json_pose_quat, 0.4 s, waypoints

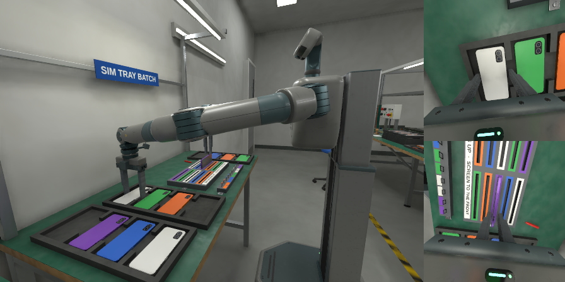R 606 -71 902, 0 0 -100, 100 1 0, 19. L 760 407 820, 0 -1 -100, -100 4 0, 84. Base. Camera 152 997 1193, 37 -91 -19, -93 -37 -2
{"right": {"position": [0.606, -0.071, 0.902], "rotation": [0.002, 0.705, 0.709, 0.000], "gripper": 0.019}, "left": {"position": [0.760, 0.407, 0.820], "rotation": [0.002, 0.694, -0.720, 0.003], "gripper": 0.084}, "base": [0.000, 0.000, 0.000]}

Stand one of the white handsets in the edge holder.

{"right": {"rotation": [0.006, 0.705, 0.709, 0.006]}, "left": {"position": [0.760, 0.407, 0.819], "rotation": [0.002, 0.696, -0.718, 0.001], "gripper": 0.039}, "base": [0.000, -0.001, 0.000]}
